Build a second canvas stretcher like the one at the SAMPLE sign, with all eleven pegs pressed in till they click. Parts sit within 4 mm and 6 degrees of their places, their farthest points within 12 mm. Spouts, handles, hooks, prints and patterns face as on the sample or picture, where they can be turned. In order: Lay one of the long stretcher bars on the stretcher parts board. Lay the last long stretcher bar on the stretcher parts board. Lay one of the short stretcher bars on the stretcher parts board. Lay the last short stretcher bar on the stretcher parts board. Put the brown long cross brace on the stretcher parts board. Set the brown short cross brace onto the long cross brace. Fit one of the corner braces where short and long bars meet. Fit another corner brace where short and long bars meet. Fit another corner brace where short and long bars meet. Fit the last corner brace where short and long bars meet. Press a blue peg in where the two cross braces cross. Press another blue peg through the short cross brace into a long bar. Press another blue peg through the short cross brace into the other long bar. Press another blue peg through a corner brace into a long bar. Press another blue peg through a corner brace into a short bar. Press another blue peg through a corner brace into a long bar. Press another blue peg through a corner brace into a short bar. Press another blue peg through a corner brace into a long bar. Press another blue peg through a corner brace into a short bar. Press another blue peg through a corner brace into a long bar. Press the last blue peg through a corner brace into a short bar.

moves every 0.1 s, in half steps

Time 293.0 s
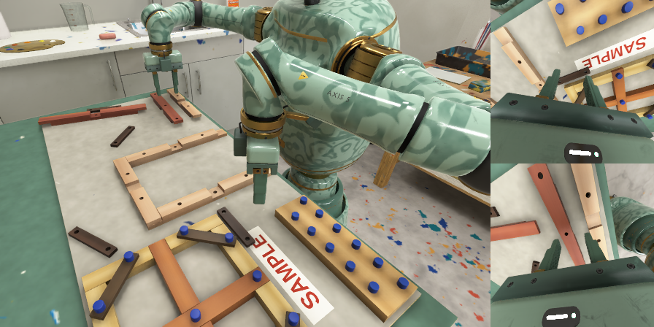C537 R437597475498600500590502544046e455547545 L508590346501600500499500400046e573544313

R553526546500480497500
R532532528500488497500
R513528510
R503516503
R500506500
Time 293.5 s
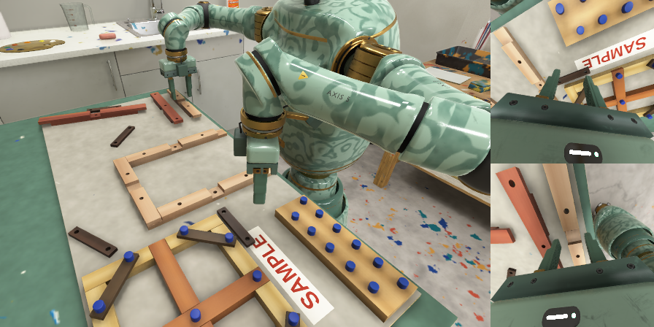C537 R445604482499600500585501553046e460550553 L508590346501600500499500400046e573544313

hold
hold
hold
R501508501
R503518503
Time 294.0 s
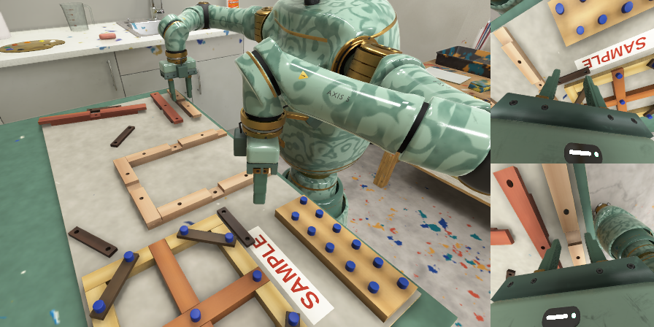C537 R445606482500600500585500553046e460551552 L508590346501600500499500400046e573544313

R504522501
R503522500
R501522501501500499500
R501518501
hold
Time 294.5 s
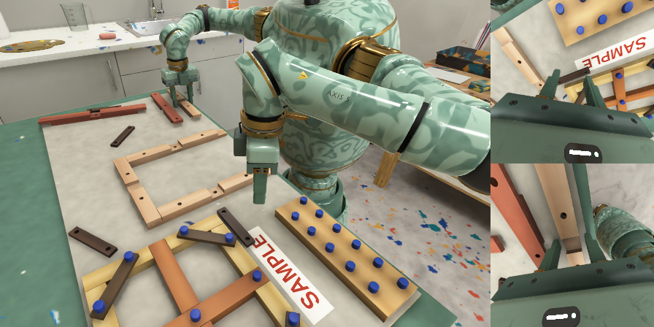C537 R445612482501600501585499553046e460553552 L508590346501600500499500400046e573544313

R501502499
R500500500501500501460
R500500500501500501460
R500498500499500501468
hold
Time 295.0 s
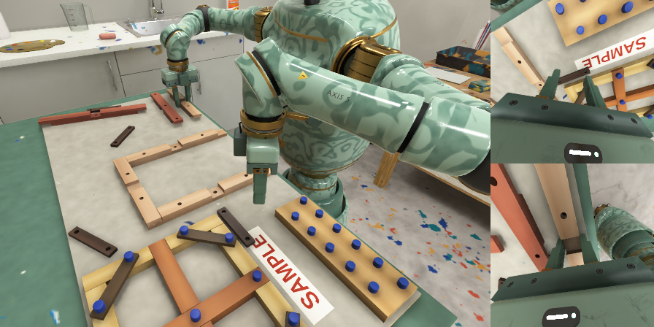C537 R445612482500600500585500553029e460553552 L508590346501600500499500400046e573544313

R501498501500500500500
hold
hold
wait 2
R500478500
R501456499
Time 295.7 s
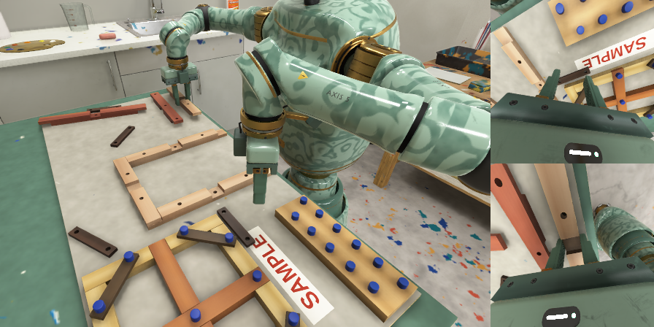C537 R445609482500600501585500553029e460552552 L508590346501600500499500400046e573544313

R509442492
R517440478
R535458453500498500500e471476461
R554482432e459488437
R561494422
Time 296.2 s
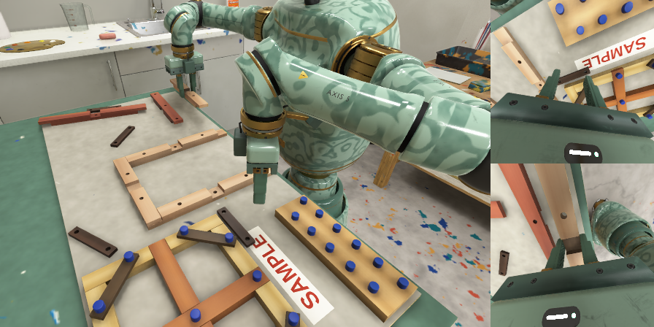C537 R454598470499600501585500553029e454547544 L508590346501600500499500400046e573544313

R564498416499498499500
R564498416
R562500418499498499500
R564500416499498499500
R564500416499498499500
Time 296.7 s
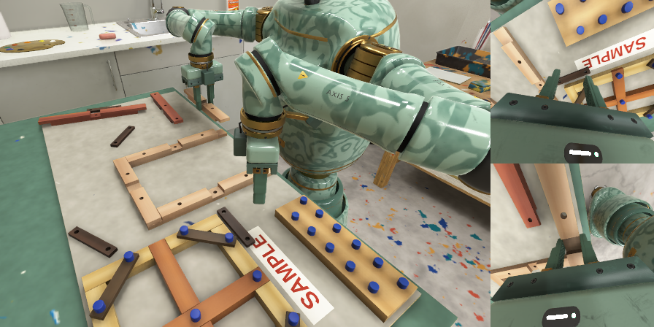C537 R471598447499600501584500555029e443549515 L508590346501600500499500400046e573544313

R564500416499498499500
R564500416
R564498416499498499500
R562498418
R564500416499498499500
